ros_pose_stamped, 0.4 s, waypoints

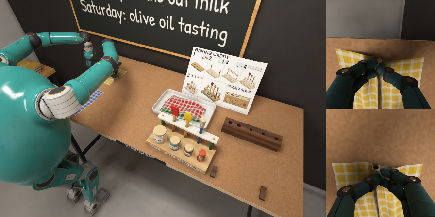R 609 32 23, 0 0 -100, -100 -4 0, 0, tips 0 -7 141, 12 6 144, -12 3 145. L 611 228 23, 1 0 -100, 100 3 1, 0, tips 0 1 144, 12 -14 146, -12 -13 145. Base. Camera -196 -829 828, 61 35 -71, 50 -87 0
right_pose: {position: {x: 0.6090, y: 0.0324, z: 0.0226}, orientation: {x: 0.721, y: -0.693, z: -0.002, w: 0.001}}
right_gripper: {position: 0.0000}
right_thumb: {thumb_x: 0.0000, thumb_y: -0.0066, thumb_z: 0.1414}
right_index: {index_x: 0.0115, index_y: 0.0058, index_z: 0.1438}
right_middle: {middle_x: -0.0115, middle_y: 0.0032, middle_z: 0.1448}
left_pose: {position: {x: 0.6112, y: 0.2283, z: 0.0234}, orientation: {x: 0.697, y: 0.717, z: 0.003, w: 0.003}}
left_gripper: {position: 0.0000}
left_thumb: {thumb_x: 0.0000, thumb_y: 0.0014, thumb_z: 0.1438}
left_index: {index_x: 0.0115, index_y: -0.0136, index_z: 0.1458}
left_middle: {middle_x: -0.0115, middle_y: -0.0134, middle_z: 0.1453}
base: {forward: 0.0000, left: 0.0000, turn_left: 0.000}

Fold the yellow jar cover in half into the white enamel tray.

right_pose: {position: {x: 0.6086, y: 0.0327, z: 0.0378}, orientation: {x: 0.721, y: -0.693, z: 0.000, w: 0.001}}
right_thumb: {thumb_x: 0.0000, thumb_y: 0.0115, thumb_z: 0.1309}
right_index: {index_x: 0.0115, index_y: -0.0076, index_z: 0.1366}
right_middle: {middle_x: -0.0115, middle_y: -0.0151, middle_z: 0.1352}
left_pose: {position: {x: 0.6108, y: 0.2275, z: 0.0383}, orientation: {x: 0.697, y: 0.717, z: 0.000, w: -0.001}}
left_thumb: {thumb_x: 0.0000, thumb_y: -0.0221, thumb_z: 0.1273}
left_index: {index_x: 0.0115, index_y: 0.0079, index_z: 0.1358}
left_middle: {middle_x: -0.0115, middle_y: 0.0068, middle_z: 0.1360}
base: {forward: -0.0001, left: -0.0007, turn_left: 0.000}
